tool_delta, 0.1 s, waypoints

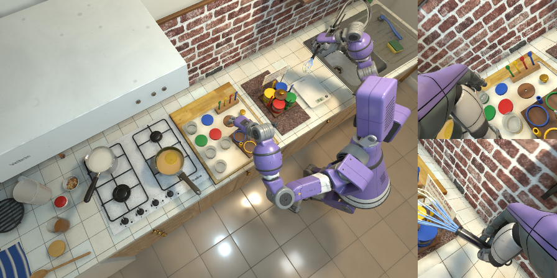R 608 1108 1016, -6 100 3, -84 -7 54, 10, tips 16 32 124, 25 57 126, 7 58 125, -10 43 56. L 161 1108 529, -4 100 6, 61 7 -79, 96, tips 15 12 123, 21 -106 124, 3 -106 126, -12 -107 122. Base. Camera 1411, 1 92 40, 100 -1 0

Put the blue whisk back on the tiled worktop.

R500500500499499500490t503522492i496486494m499491496r500499500 L500500500500500499500t500500500i499501501m500500500r500500500 B501482503
